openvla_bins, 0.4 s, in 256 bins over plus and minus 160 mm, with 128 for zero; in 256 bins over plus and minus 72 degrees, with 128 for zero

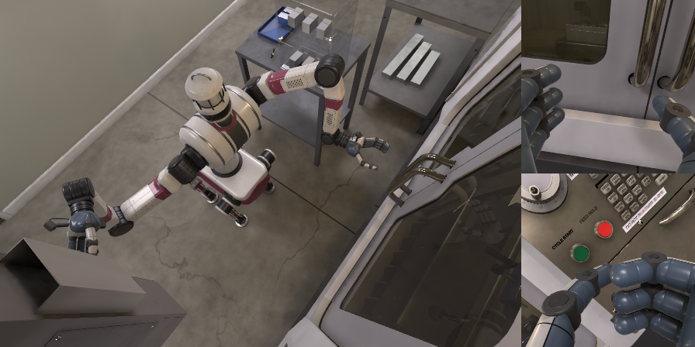R -471 240 800, 41 80 -44, -66 59 46, 0, tips 0 -1 146, 23 11 108, 0 11 108, -23 11 108. L 513 -70 1251, 84 46 -30, -54 79 -29, 85, tips 0 52 145, 23 -51 147, 0 -51 147, -23 -50 147. Camera 2054, -13 -42 -90

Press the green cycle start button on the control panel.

118 122 136 128 128 128 0 128 128 128 128 128 128 128 128 128 128 128 128 128 128 128 128 128 128 173 128 128 128 128 128 128 128 128 128 128 128 128
